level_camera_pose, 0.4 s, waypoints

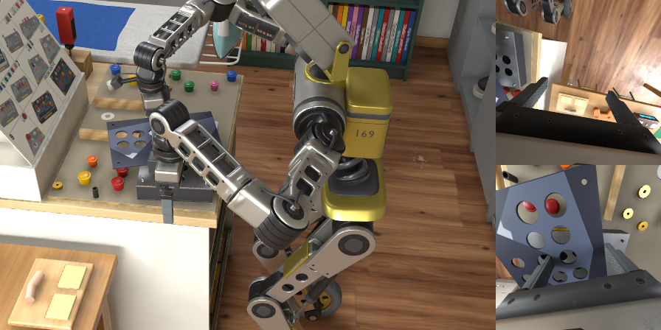R -206 1084 1417, -1 100 0, -24 0 97, 93. L -121 990 1047, 0 100 0, -7 0 -100, 110. Base. Camera 2071, 2 65 76, 100 -4 0
R448771604499600500476500597093 L470748512500600500493500400110 B500500500

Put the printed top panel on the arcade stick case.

R450771600500600500430500572083
